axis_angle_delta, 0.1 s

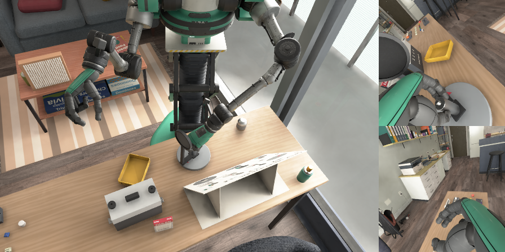R 623 -348 495, 69 30 -66, 41 -91 1, 27, tips 15 26 125, 24 67 126, 7 68 126, -10 40 66, -21 39 59. L 460 -22 83, -1 0 -100, -38 92 0, 18, tips 14 -30 124, 24 -62 125, 6 -63 125, -10 -42 56, -22 -42 51. Base. Camera 1107 -125 1109, -59 7 -80, 5 100 4

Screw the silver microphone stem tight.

right position: 0.0 0.0 0.0; gripper: 2.8; thumb: 0.0 0.0 0.0; middle: 0.0 0.1 0.0; ring: 0.0 0.0 0.0; little: 0.0 0.0 0.0
left position: 0.0 0.0 0.1; rotation: -0.01 0.01 -1.00 14.8; gripper: 0.3; thumb: 0.1 -1.0 -0.3; index: -0.1 0.5 -0.1; middle: 0.0 0.6 -0.2; ring: 0.0 0.0 0.0; little: 0.1 0.0 0.0
base: 0.0 0.0 0.0
